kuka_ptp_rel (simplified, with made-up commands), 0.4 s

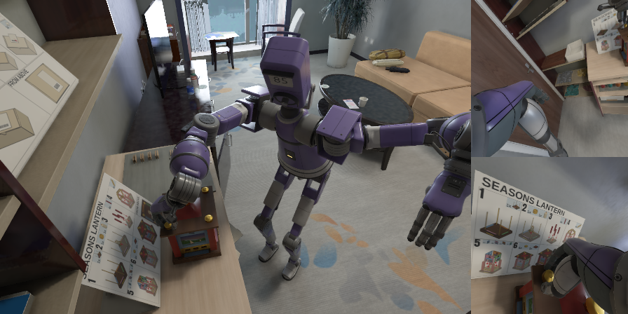R joints 128 2 -103 45 75 -103 112, 650 -91 209, -1 3 -100, 29 -96 -3, 23, tips 13 26 125, 23 64 125, 6 64 125, -10 43 55. L joints 92 121 -37 106 115 -79 -4, 300 501 367, 0 0 -100, -100 0 0, 96, tips 15 12 123, 21 -106 124, 4 -106 125, -13 -107 122. Torso joints 423. Base. Camera 860 422 893, -57 -53 -63, -66 75 -4

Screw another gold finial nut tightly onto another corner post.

R: PTP_REL {A1 1.64, A2 16.70, A3 1.94, A4 26.19, A5 -4.70, A6 20.18, A7 -27.92}
R: GRIP(31.8)
R: SET_thumb({thumb_x 0.8, thumb_y -3.9, thumb_z 0.1})
R: SET_index({index_x 0.0, index_y 3.2, index_z 0.0})
R: SET_middle({middle_x -0.1, middle_y 6.4, middle_z 0.2})
R: SET_ring({ring_x 0.0, ring_y -1.3, ring_z 6.6})
L: PTP_REL {A1 0.03, A2 -0.01, A3 -0.29, A4 0.10, A5 -0.09, A6 0.16, A7 -0.01}
SET_torso({t1 1.1})
